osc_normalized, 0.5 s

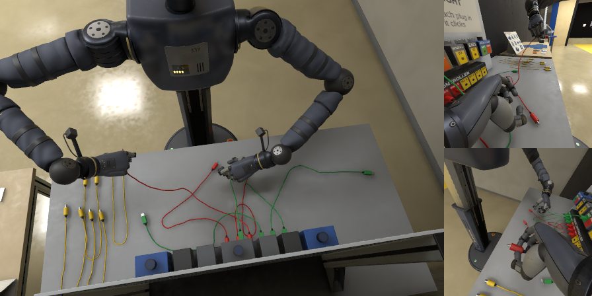R 302 -261 217, -42 0 -91, 0 100 0, 3, tips 17 34 106, 18 58 108, 6 45 62, -10 42 56, -22 42 51. L 341 81 107, -39 -51 -76, -56 79 -25, 12, tips 18 -28 107, 18 -67 108, 6 -43 74, -10 -40 66, -21 -39 60. Base. Camera 709 10 1108, -40 7 -91, 15 99 1

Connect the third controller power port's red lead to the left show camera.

[0.000, 0.000, 0.000, 0.000, 0.000, 0.000, 1.00, 0.000, 0.000, 0.000, 0.000, 0.000, 0.000, 0.000, 0.000, 0.000, 0.000, 0.000, 0.000, 0.000, 0.000, 0.000, -0.064, -0.088, -0.028, 0.090, -0.094, -0.568, 0.74, 0.000, 0.000, 0.000, 0.000, 0.000, 0.000, 0.000, 0.000, 0.000, 0.000, 0.000, 0.000, 0.000, 0.000, 0.000, 0.000, 0.000, 0.000]
